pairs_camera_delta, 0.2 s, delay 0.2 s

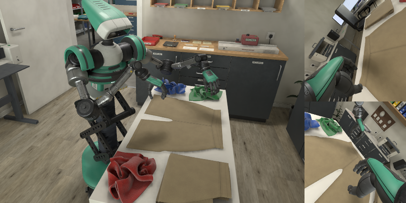R 27 -28 1258, 6 91 42, 99 -11 9, 45, tips 15 17 124, 21 77 125, 4 77 125, -12 77 122, -28 79 109. L 360 -58 1399, 14 88 45, -36 -38 85, 45, tips 15 -17 124, 21 -77 125, 4 -77 125, -12 -78 122, -28 -79 109. Base. Camera 1520, 2 -88 -47

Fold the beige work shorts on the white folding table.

R: position x=+2 y=-18 z=+76 rotation rx=-1.1 ry=-13.9 rz=-8.4 grip=+1 thumb thumb_x=+0 thumb_y=+0 thumb_z=+0 index index_x=+0 index_y=+0 index_z=-1 middle middle_x=+0 middle_y=+0 middle_z=+0 ring ring_x=+0 ring_y=+0 ring_z=+0 little little_x=+0 little_y=+0 little_z=+0 | L: position x=+20 y=+3 z=-6 rotation rx=+0.0 ry=+9.0 rz=+1.1 thumb thumb_x=+0 thumb_y=+0 thumb_z=+0 index index_x=+0 index_y=+0 index_z=-1 middle middle_x=+0 middle_y=+0 middle_z=+0 ring ring_x=+0 ring_y=+0 ring_z=+0 little little_x=+0 little_y=+0 little_z=+0 | base forward=+0 left=+0 turn_left=+0.0
